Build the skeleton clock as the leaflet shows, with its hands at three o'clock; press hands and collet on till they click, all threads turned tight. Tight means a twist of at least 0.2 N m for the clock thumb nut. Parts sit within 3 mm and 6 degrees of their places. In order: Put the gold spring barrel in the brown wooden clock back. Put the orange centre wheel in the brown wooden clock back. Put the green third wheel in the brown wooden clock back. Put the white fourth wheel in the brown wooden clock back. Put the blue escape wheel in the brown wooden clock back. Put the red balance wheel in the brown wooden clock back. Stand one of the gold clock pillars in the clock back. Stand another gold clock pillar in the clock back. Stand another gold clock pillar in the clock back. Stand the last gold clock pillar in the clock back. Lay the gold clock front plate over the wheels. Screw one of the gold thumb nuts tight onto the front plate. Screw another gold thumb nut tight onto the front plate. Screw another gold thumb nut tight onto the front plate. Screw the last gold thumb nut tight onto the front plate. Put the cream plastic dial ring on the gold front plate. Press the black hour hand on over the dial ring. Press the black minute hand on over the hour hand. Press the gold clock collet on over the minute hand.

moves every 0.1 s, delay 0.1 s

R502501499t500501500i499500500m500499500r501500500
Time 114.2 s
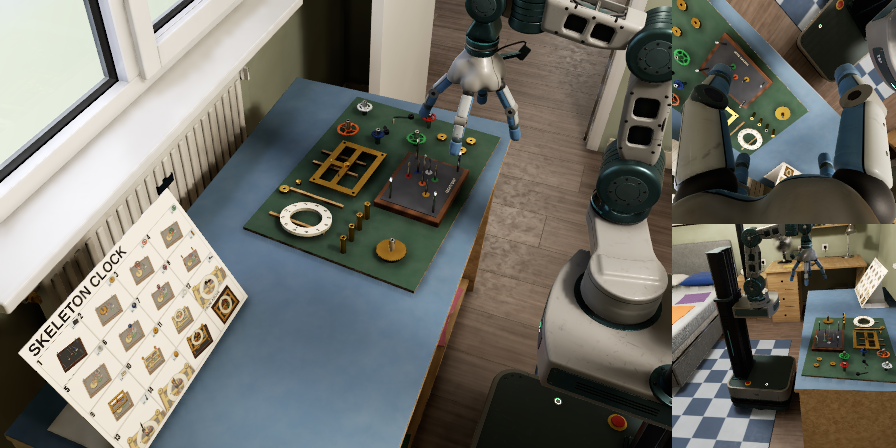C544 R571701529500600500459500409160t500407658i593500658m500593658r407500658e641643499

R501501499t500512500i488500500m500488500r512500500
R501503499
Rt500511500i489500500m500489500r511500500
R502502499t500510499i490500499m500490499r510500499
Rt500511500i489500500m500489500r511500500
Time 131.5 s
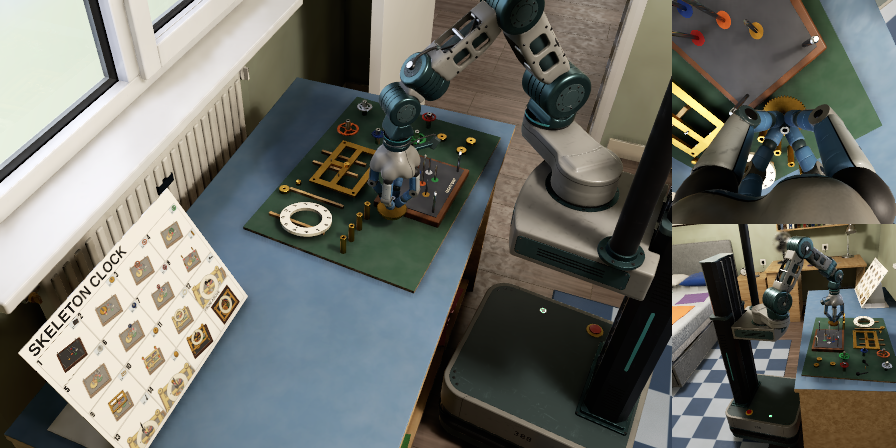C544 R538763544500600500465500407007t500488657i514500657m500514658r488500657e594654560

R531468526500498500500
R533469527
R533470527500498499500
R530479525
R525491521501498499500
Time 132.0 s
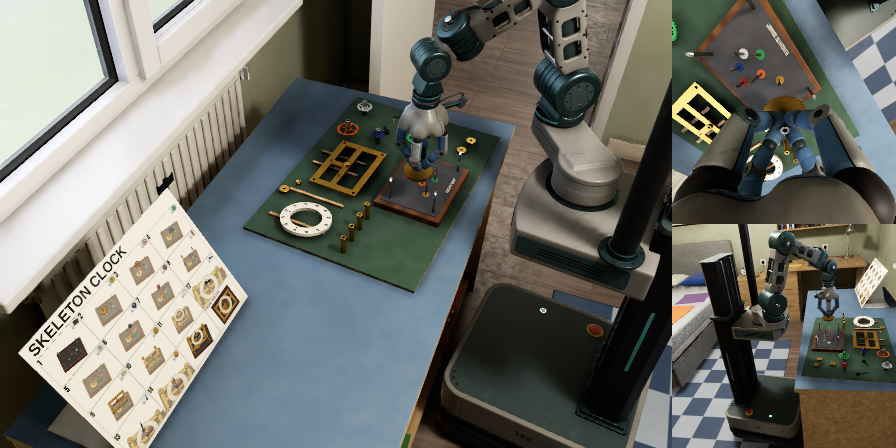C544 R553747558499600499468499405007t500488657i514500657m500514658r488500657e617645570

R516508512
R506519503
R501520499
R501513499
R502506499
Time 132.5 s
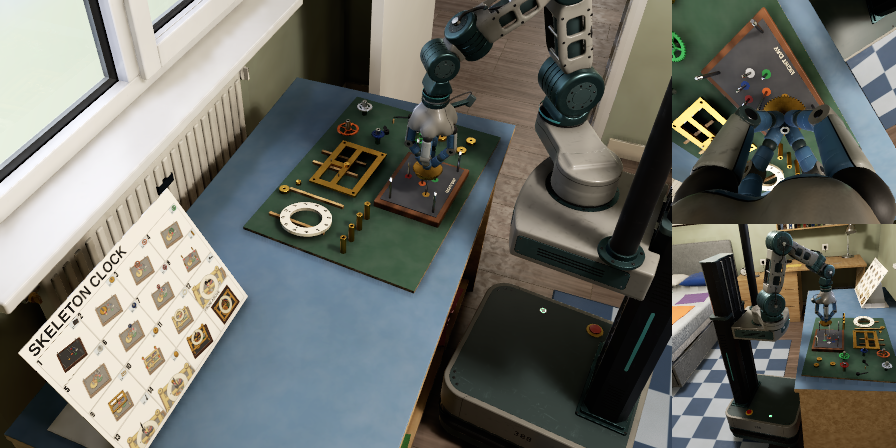C544 R558752562500600500469500405007t500488657i514500657m500514658r488500657e621645572

hold
hold
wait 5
R502502499499500501500
R503506499
R504508500
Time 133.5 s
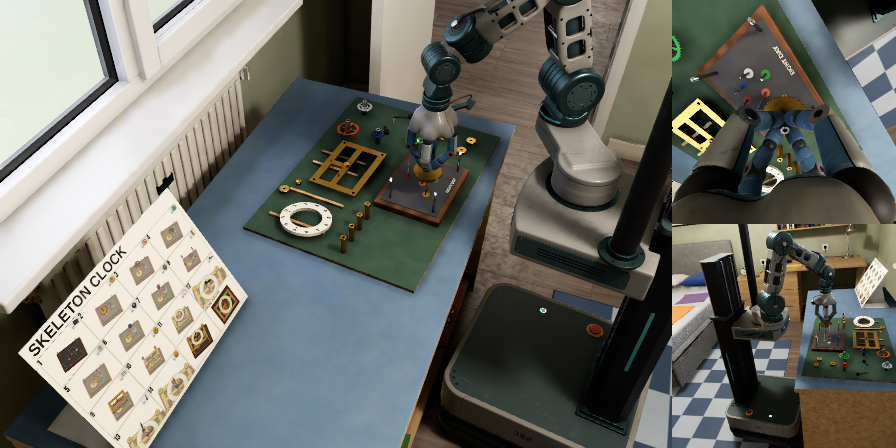C544 R559754562500600499469499405007t500488657i514500657m500514658r488500657e620645571

R502508499499500501500
R502508499
R502509499
R502514499
R501519499
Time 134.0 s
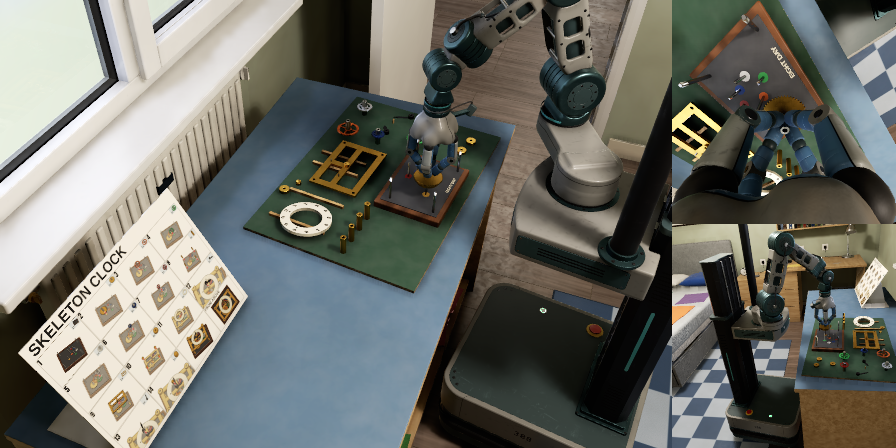C544 R559759562499600498469498405007t500488657i514500657m500514658r488500657e618646571

R501521499
R501520499
R502515499
R502509499
R501504499
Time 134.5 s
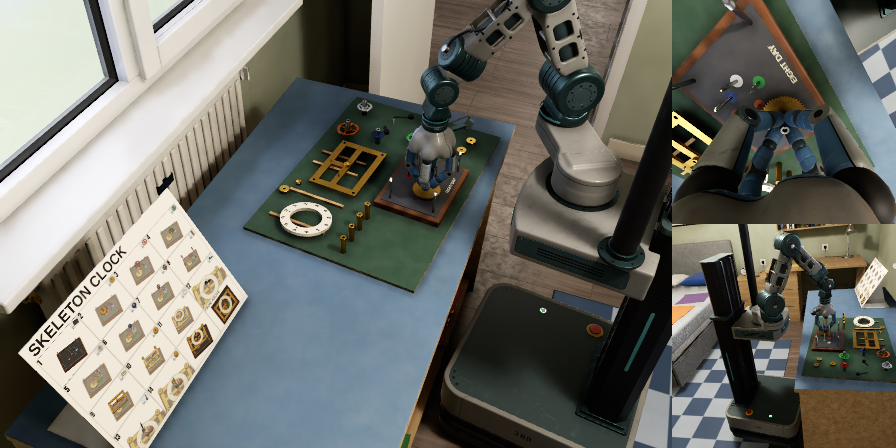C544 R559768563499600498469498405007t500488657i514500657m500514658r488500657e611648570

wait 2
Rt500506497i491501495m500490495r509501495
Rt500500499i499500500m500499500r500500499
Rt500498500i502500500m500502500r498500500
Rt500496500i504500500m500504500r496500500
Rt500496500i504500499m500504499r496500500
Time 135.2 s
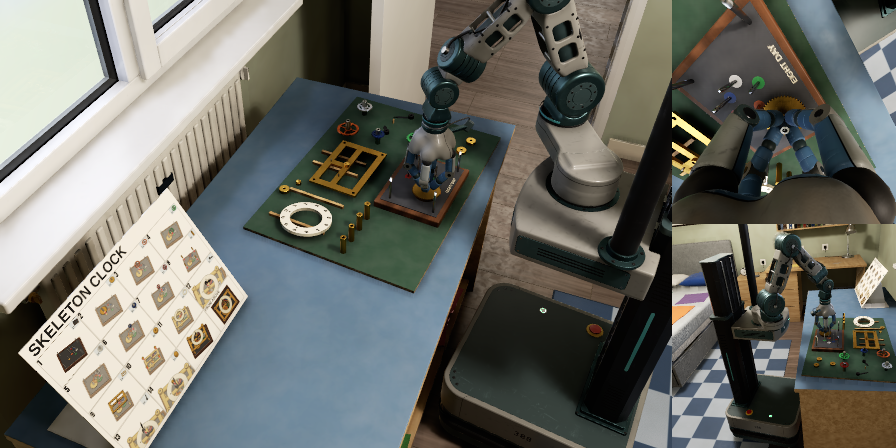C544 R559769562499600498469498405011t500486657i516500658m500516658r486500658e610649570

hold
Rt500498500i501500500
hold
R502499499
R502495499
R501488499
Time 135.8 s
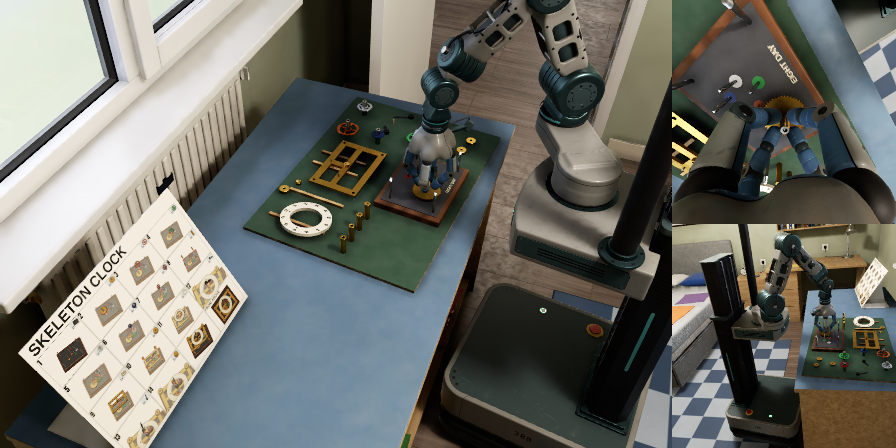C544 R559768562499600498469498405018t500482657i518500657m500519657r482500658e611649570

R501479499
R501472499
R502467499
R497468505
R489472515501502499500
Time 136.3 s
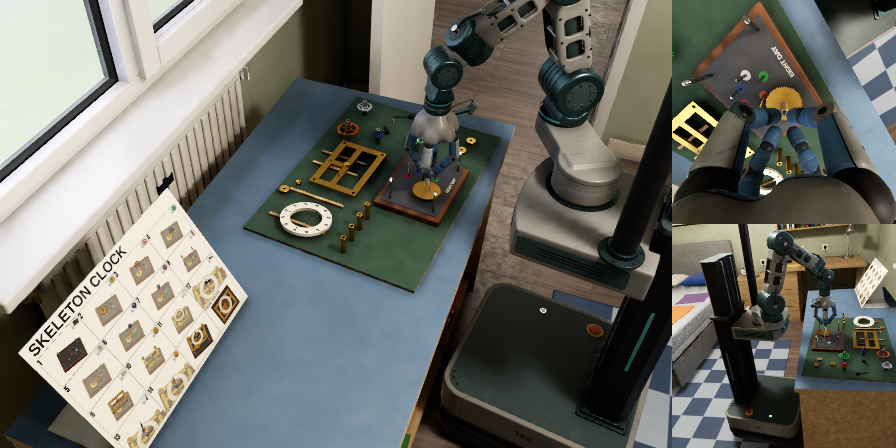C544 R559755563498600498469498405018t500482657i518500657m500519657r482500658e619645572

R481483526501504499500
R474497534500505500500
R471507540500505500500e460516513
R470510542500505500500e456519516
R471510542501505500500e457520517
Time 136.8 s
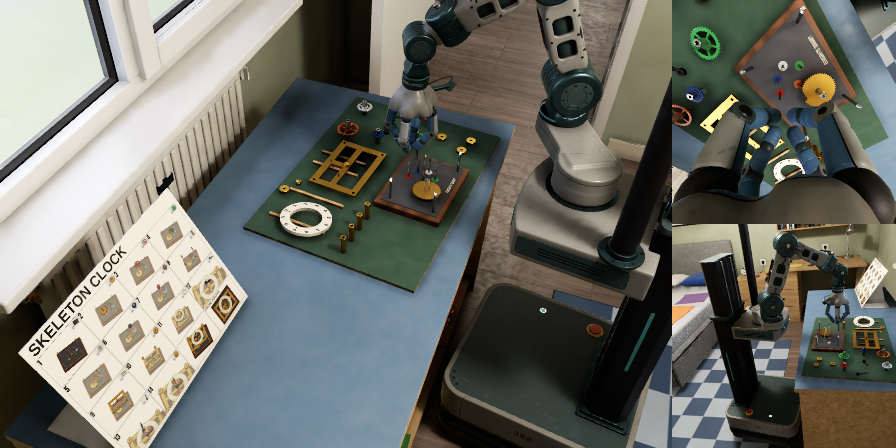C544 R546750579500600499462499407018t500482657i518500657m500519657r482500658e614647575

R470510540501504500500e457522518
R470510540501504501500
R471510541501505501500
R470510541501505501500
R470510541501504501500
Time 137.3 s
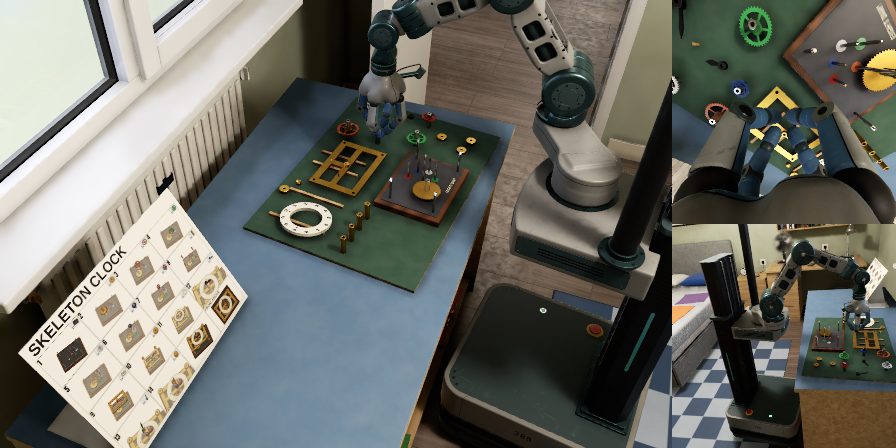C544 R530755601500600499454499411018t500482657i518500657m500519657r482500658e598655583

R470510541501504501500
R471509540501505500500
R472509538501505500500
R474509535501504501500
R480507528501503501500
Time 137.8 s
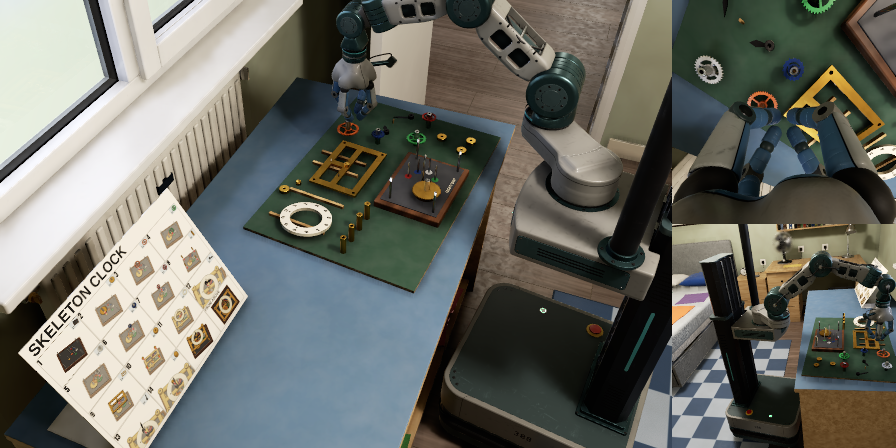C544 R514760623501600499447500415018t500482657i518500657m500519657r482500658e581668593

R488505518501502501500
R494503508501501501500
hold
hold
hold
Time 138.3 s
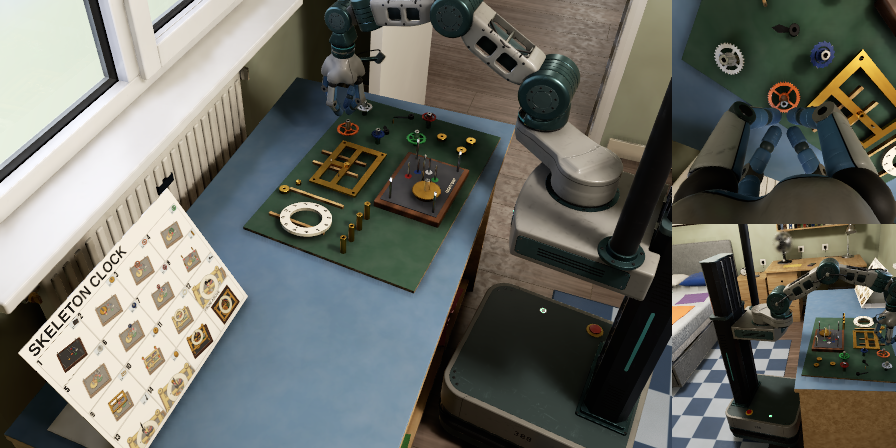C544 R508761630500600499445500416018t500482657i518500657m500519657r482500658e574676597

hold
R506506499t500497500i503500500m500502500r497500500
R509513500
R511521500
R510526499i501500500
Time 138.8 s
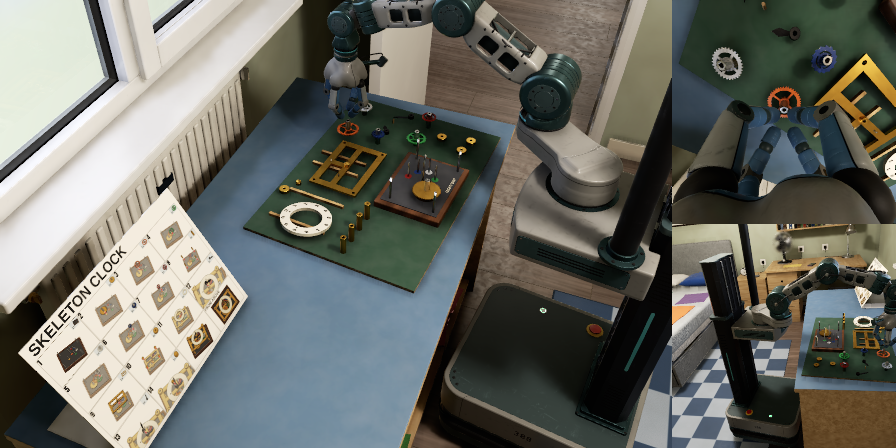C544 R510765631500600500445500417022t500479657i521500657m500520657r480500658e575676597

R507524499
R504518499
R502510498
hold
hold
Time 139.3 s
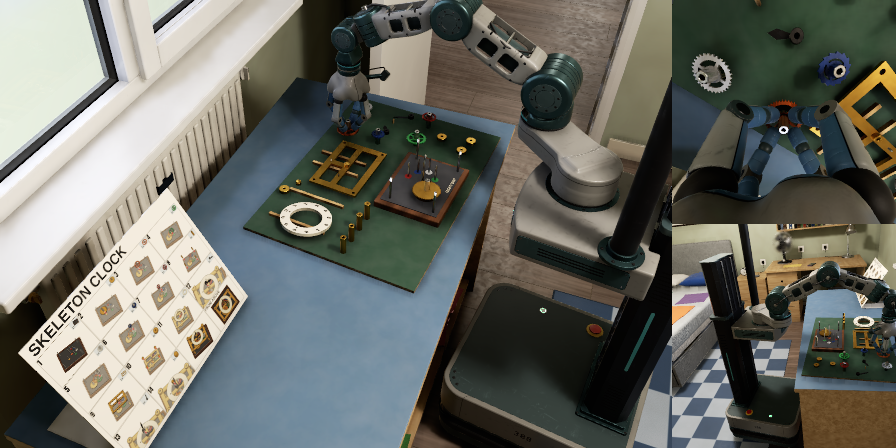C544 R512774631500600500445500416023t500479657i521500657m500521657r479500658e574679599

hold
Rt500505500i495500500m500495500r505500500
hold
Rt500505500i495500500m500495500r505500500
Rt500505500i495500500m500495500r505500500
Rt500505500i495500500m500495500r505500500
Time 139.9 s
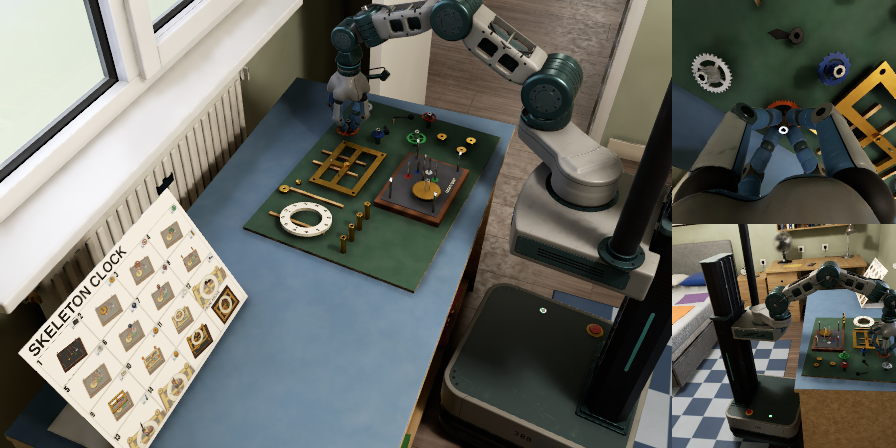C544 R512774631500600500445500416013t500484657i516500658m500516657r484500658e574679599

Rt500501500i495500500m500495500r506500500
Rt500503499i496500498m500496498r504500498
Rt500507496i490500494m500489494r511500494
Rt500512493i484500490m500483490r517500489
Rt500512493i482500489m500482489r519500488
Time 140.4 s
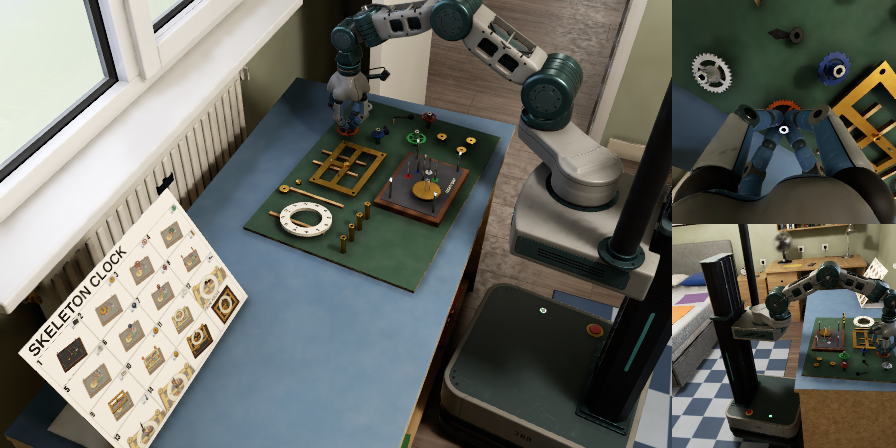C544 R512774631500600500445500416008t500486658i513500657m500514658r486500658e574679599

R502498499i483500490r518500489
R502494499
R502488499e494510502
R503480498e495508502
R507474492
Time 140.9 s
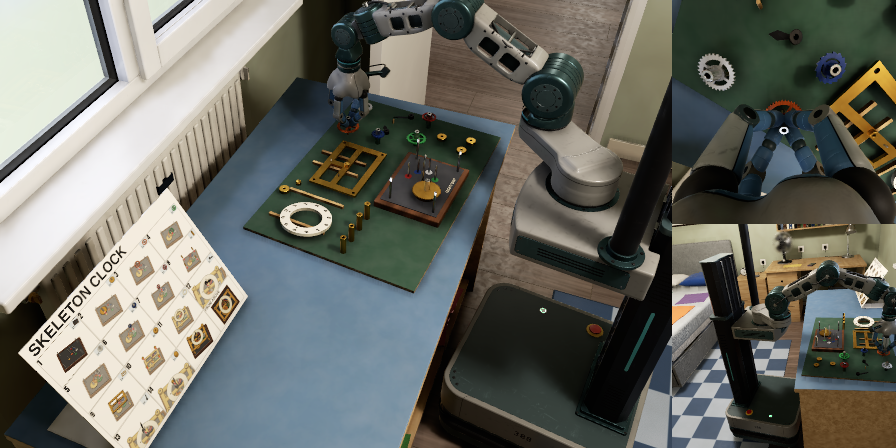C544 R512771631500600500445500416007t500487657i513500657m500513657r487500657e575678599

R515471481500499500500
R524473469500497500500
R531477462500497500500
R533481459500497500500
R533482457500497500500
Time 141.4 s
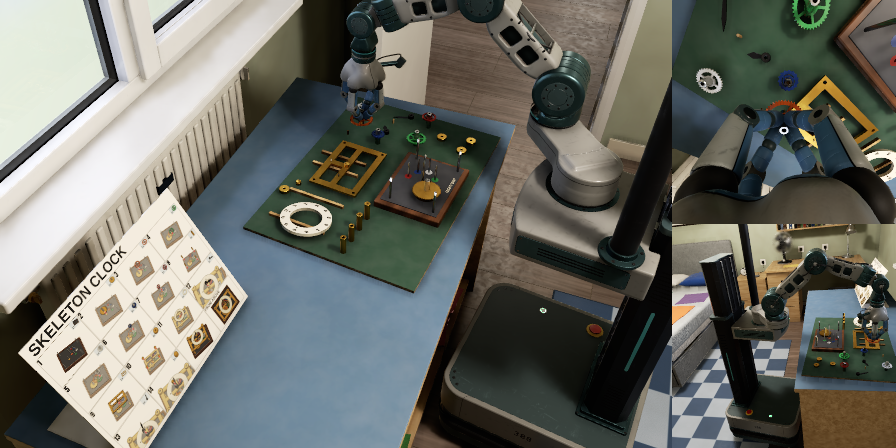C544 R522757618499600501448500415007t500487657i513500657m500513657r487500657e587665592

R534483457499497499500
R534483457499497499500
R534483457499497499500
R533482456499497499500
R533482456499497499500
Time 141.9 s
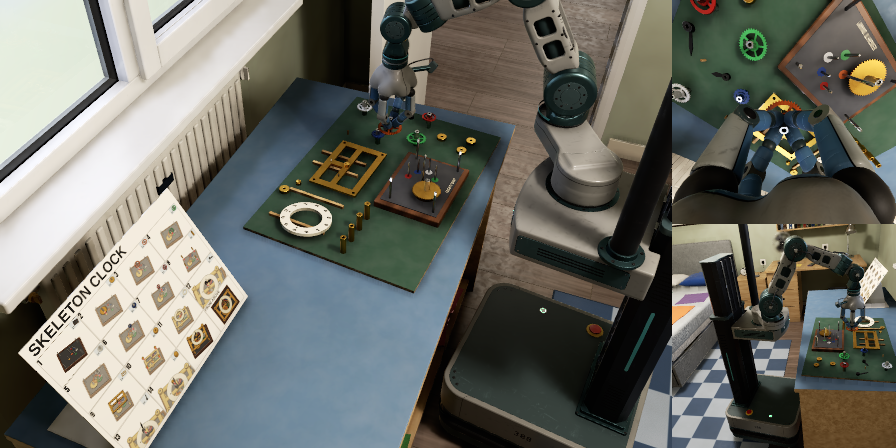C544 R539748596499600501452500412007t500487657i513500657m500513657r487500657e605651582

R534482457499497499500
R533484458499497499500
R530486461500497499500
R523493469500497499500
R514504482
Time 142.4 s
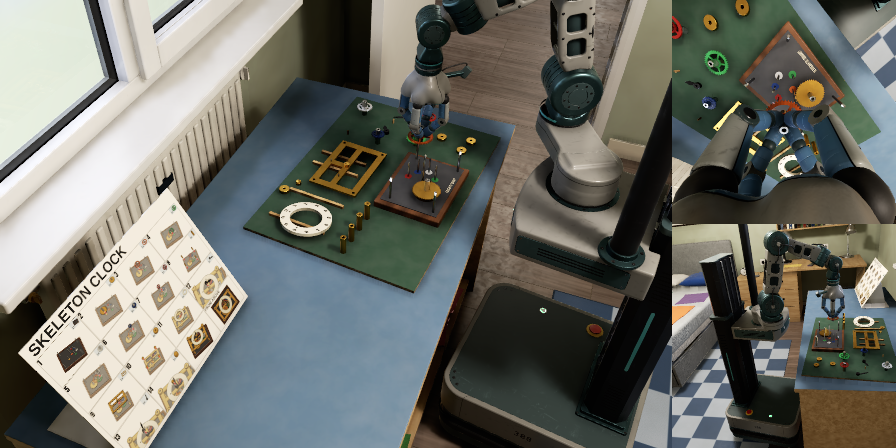C544 R555740575499600501457500410007t500487657i513500657m500513657r487500657e624644575

R506509492
R502506497
hold
hold
hold
R501503499499500500500
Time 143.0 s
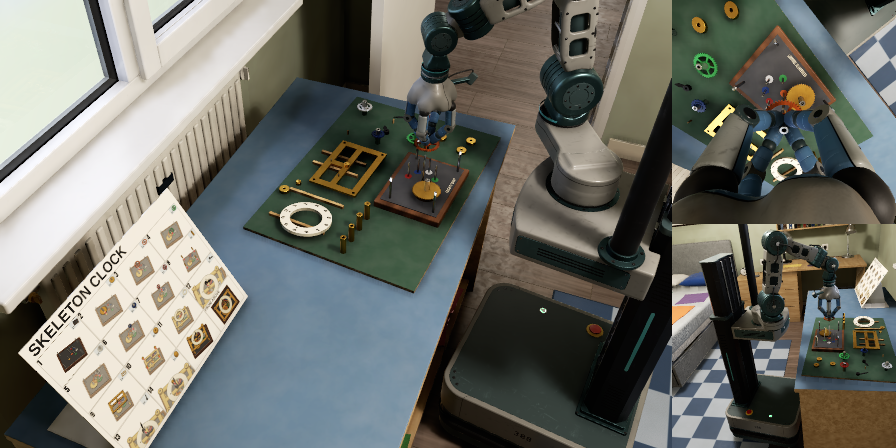C544 R558742572500600500458500409007t500487657i513500657m500513657r487500657e626644574

R501506499
R502509500499500501500
R502509500
R502508499
R501510499
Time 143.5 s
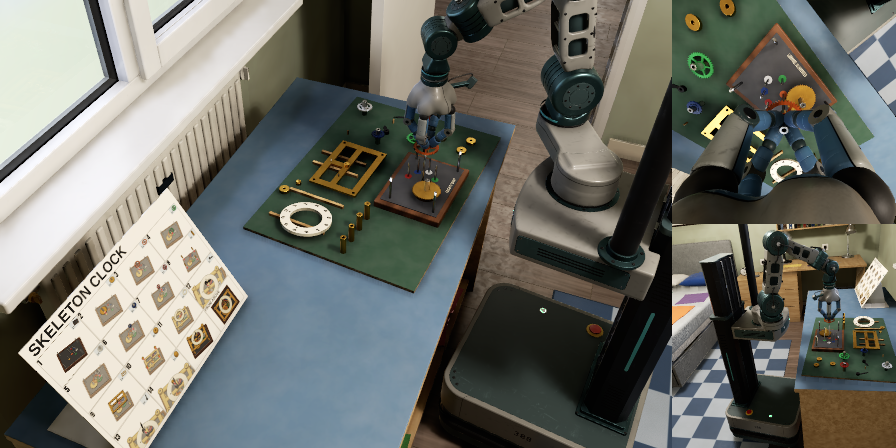C544 R558745573500600499458499409007t500487657i513500657m500513657r487500657e625644574

R501515499
R501520499
R501523499
R502525499e475511502
R502525499
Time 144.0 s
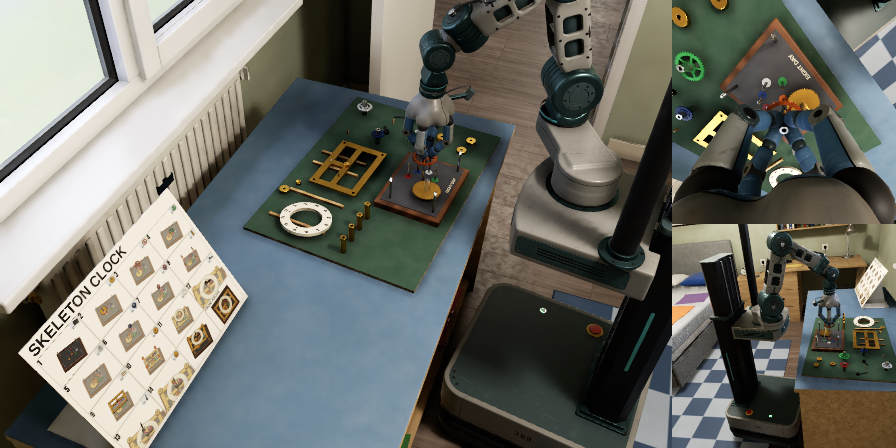C544 R557754572500600499458499409007t500487657i513500657m500513657r487500657e620645574

R502525499
R501524499
R501522499
R502516499
R502510499
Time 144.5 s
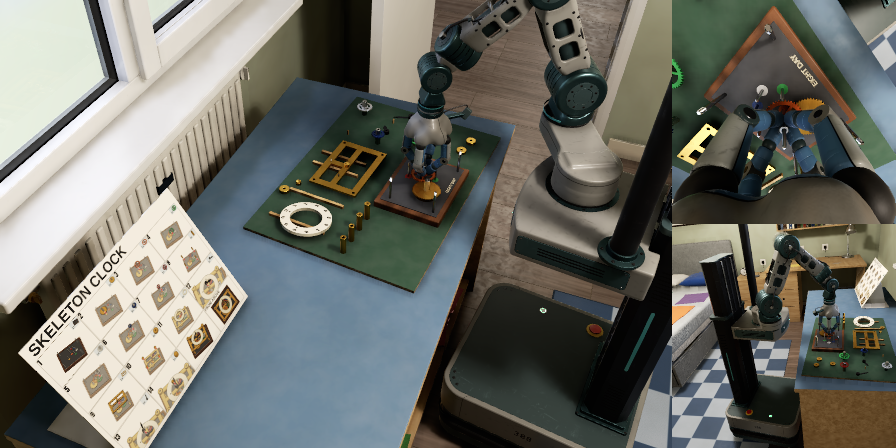C544 R558766573500600499458499409007t500487657i513500657m500513657r487500657e612649574

R501504499
hold
hold
Rt500505497i491500495m500491495r509500495
Rt500501500i499500500m500501500r499500500
Rt500498500i502500500m500502500r498500500
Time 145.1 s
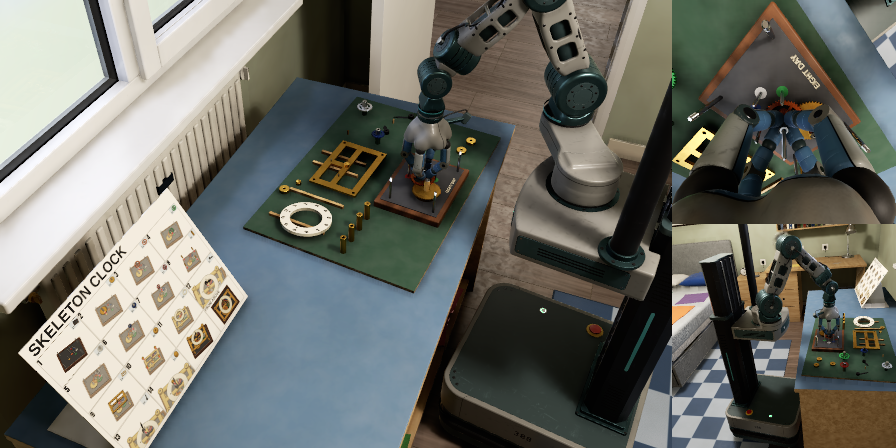C544 R558769572499600499458499409008t500487657i513500657m500513657r486500657e610650574

Rt500496500i504500500m500503500r497500500
hold
Rt500498500m500502500
Rr498500500
Rt500499500i501500500m500502500
R502498499
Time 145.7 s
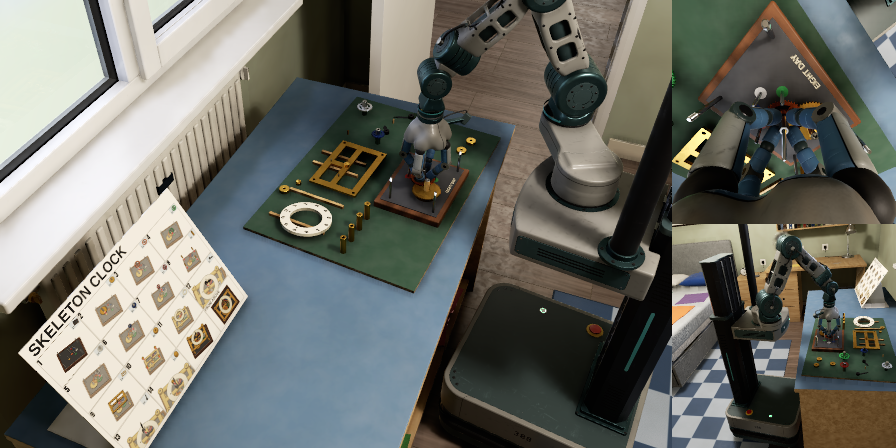C544 R558769572499600499458499409015t500483657i517500657m500517657r483500657e610650574

R502494499
R501486499
R501476499i501500500
R501468499
R501464499
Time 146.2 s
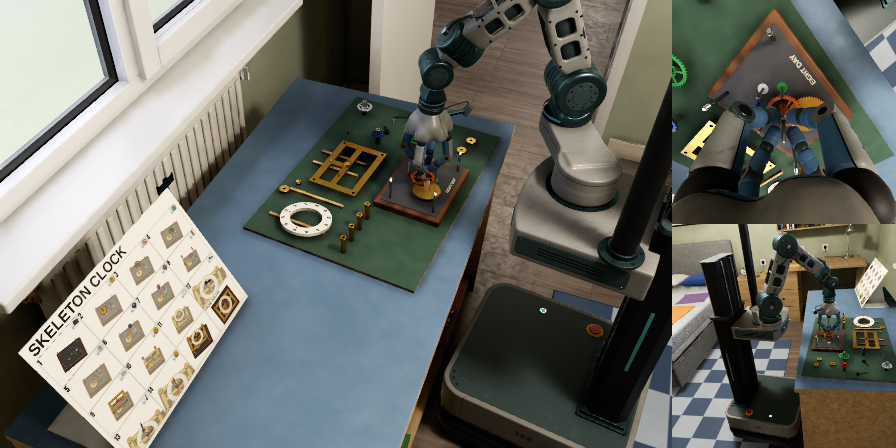C544 R558761572499600499458499409017t500482657i518500657m500518657r482500657e615648574

R500470507500502499500
R500481520500505499500
R499495534500507500500
R499506542501508500500
R498512545501509500500
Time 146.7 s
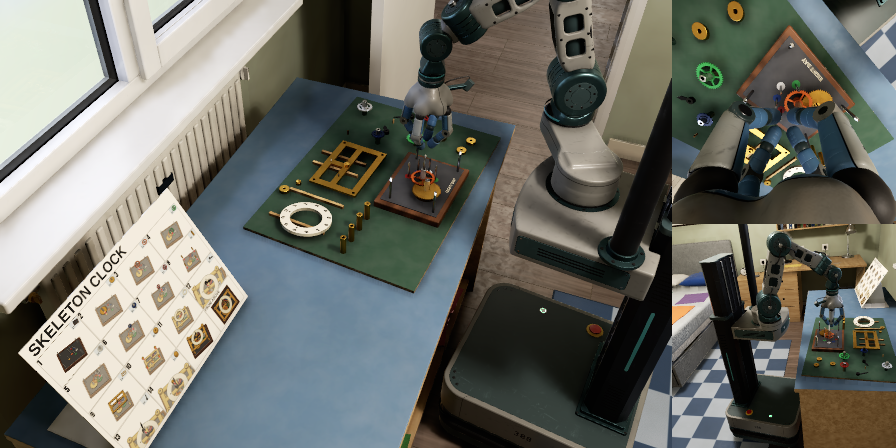C544 R557751583499600499451499413018t500482657i519500657m500518657r482500657e622645576

R498514545501509500500
R498514546501509500500
R498514546501508500500
R498513542501508500500e476519524
R499512538501507500500
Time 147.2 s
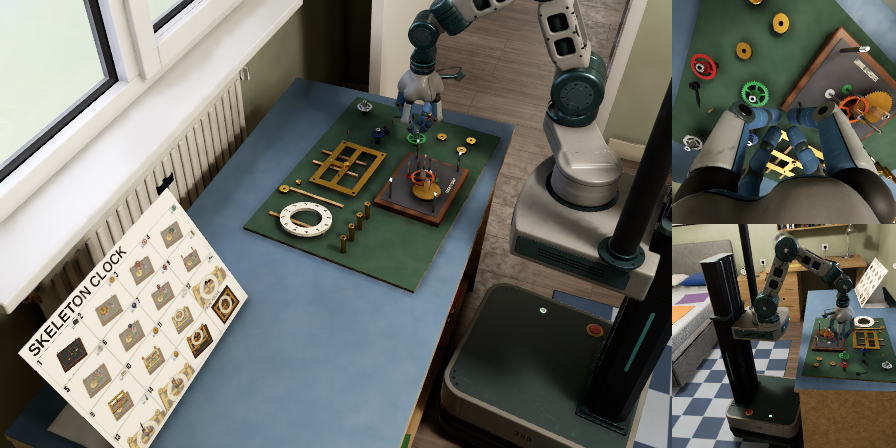C544 R555758607500600499438500421018t500482657i519500657m500518657r482500657e615649585

R500509530501505501500
R499506519501504501500
R500503509
hold
R501501500
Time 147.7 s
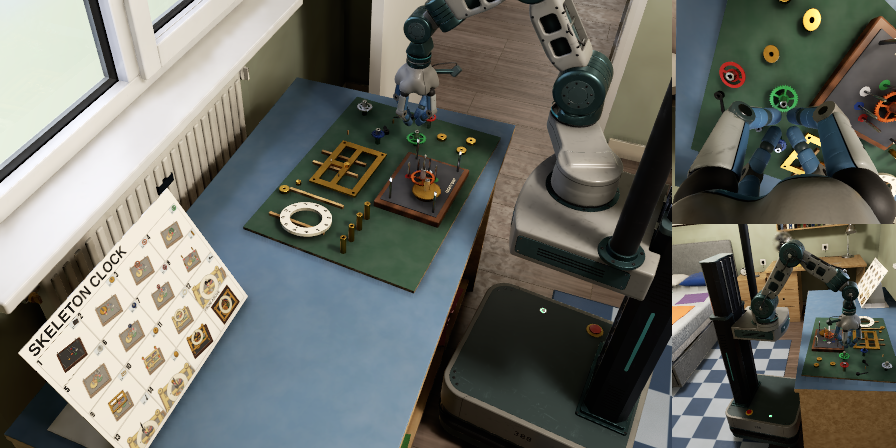C544 R554761619500600500433500426018t500482657i519500657m500518657r482500657e611654591

hold
hold
R505505499t500497500i502500500m500503500r497500500
R508512499
R510521499
R508526499
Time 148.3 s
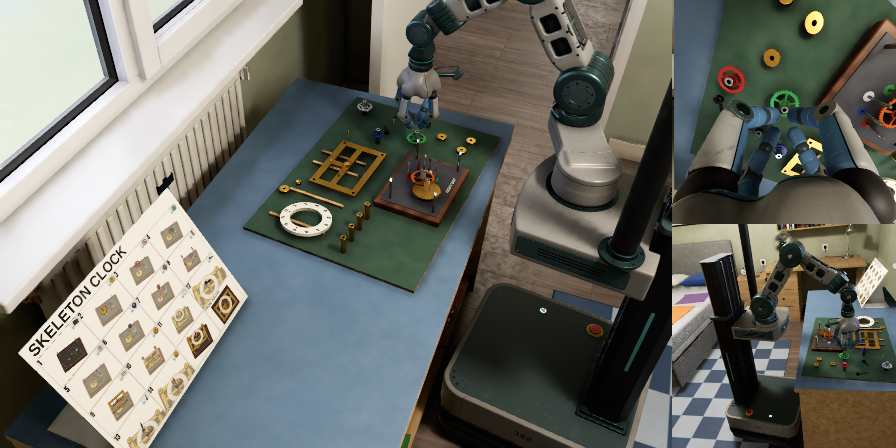C544 R556765619500600500433500426022t500479657i520500657m500521657r480500657e611654592

R506524499
R503518499
R502509499
R501503499
hold
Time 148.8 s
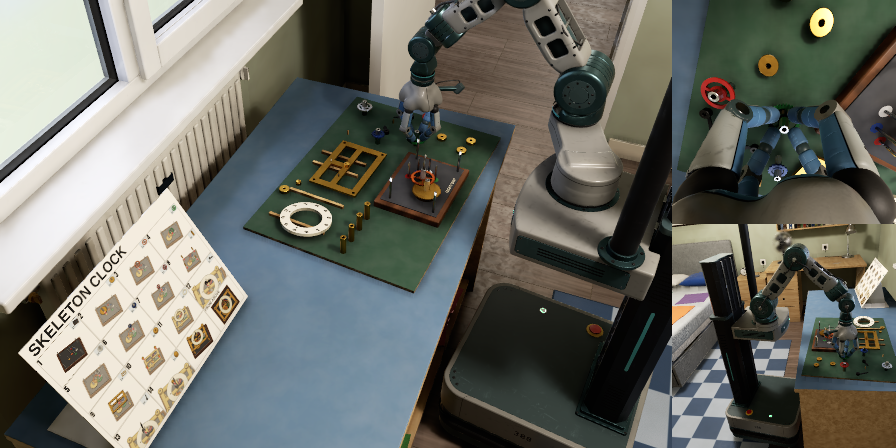C544 R558774619500600500433500426023t500479657i520500657m500521657r479500657e608657594

hold
Rt500504500i496500500m500496500r505500500
hold
Ri496500500m500496500r505500500
Rt500504500i496500500m500495500r505500500
Ri496500500r505500500
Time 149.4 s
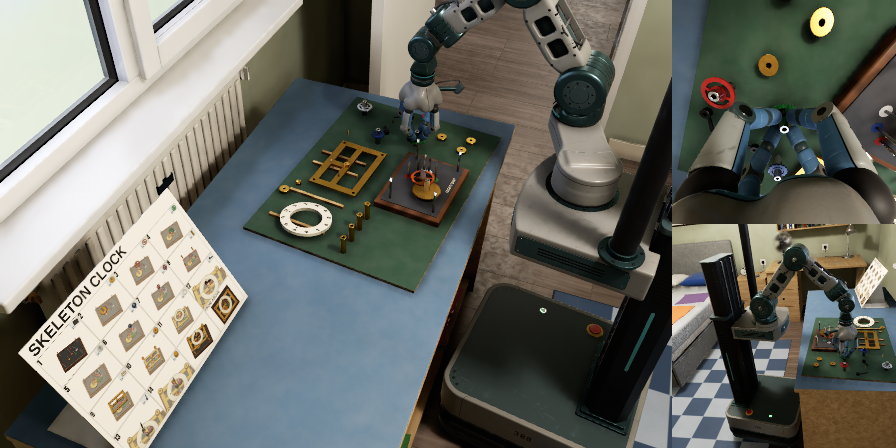C544 R557774619500600500433500426016t500483657i517500657m500518657r484500657e608657594

Rt500504500i496500500m500495500r505500500
Rt500504501i501500500m500498500r500500499
Rt500499500i498500499m500498499r503500499
Rt500504497i491500495m500492495r510500495
Rt500508494i484500491m500485491r517500491
